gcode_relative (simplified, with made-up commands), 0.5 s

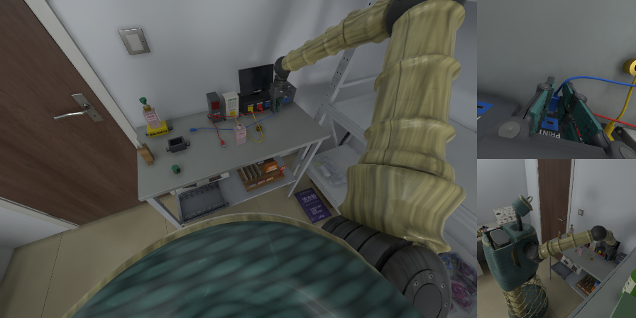R 819 -506 54, 0 1 -100, -3 100 1, 16. Base. Head -20 52. Camera 121 -27 614, 58 -21 -79, -34 -94 0

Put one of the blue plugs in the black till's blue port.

G91 G1 X3.1 Y2.8 Z0.6 A0.0 B0.0 C0.0 S8.8
